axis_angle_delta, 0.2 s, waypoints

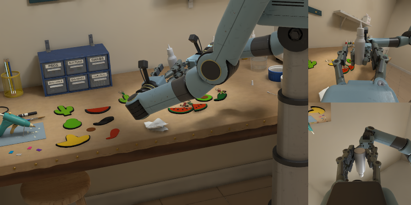R 428 -28 210, 27 95 -12, -94 29 16, 29. L 435 -12 252, 1 -97 25, -99 3 17, 65. Camera -350 1433 815, 47 -79 -39, -87 -49 -6

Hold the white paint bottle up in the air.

right position: 0.0 0.0 0.0; gripper: 2.4
left position: 0.0 -1.7 0.5; rotation: -0.77 -0.61 -0.17 0.2
